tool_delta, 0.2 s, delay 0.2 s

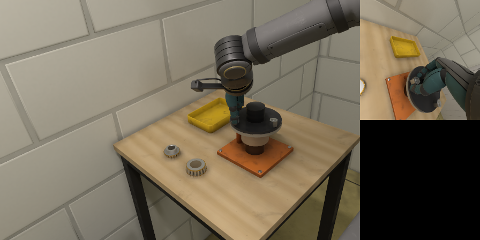R 95 377 619, 0 100 -1, 30 1 95, 14, tips 13 21 105, 13 58 106, 5 37 62. Base. Camera 504, -6 51 86, 99 12 0

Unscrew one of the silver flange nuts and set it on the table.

R500498500499500562491t500506500i501492500m500500501 B500500500
